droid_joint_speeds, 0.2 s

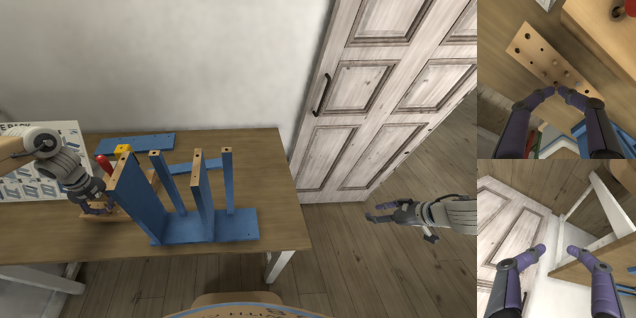R joints 26 81 -62 102 -25 -10 -22, 372 -460 86, 48 17 -86, -46 88 -9, 34, tips 0 -26 146, 0 25 146. L joints 69 46 -86 62 -73 -8 -122, 420 433 74, 0 1 -100, 69 -72 -1, 2, tips 0 10 145, 0 -9 146. Torso joints 607. Base. Camera 95 -4 674, 66 -2 -75, -4 -100 0

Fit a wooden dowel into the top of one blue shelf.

[0.00, 0.00, 0.00, 0.00, 0.00, 0.00, 0.00, 0.73, 0.000, 0.000, 0.000, 0.000, 0.000, 0.000, 0.05, 0.02, 0.02, 0.05, -0.07, 0.00, 0.03, 1.00, 0.000, 0.000, 0.000, 0.000, 0.000, 0.000, 0.000, 0.000, 0.000, 0.00]
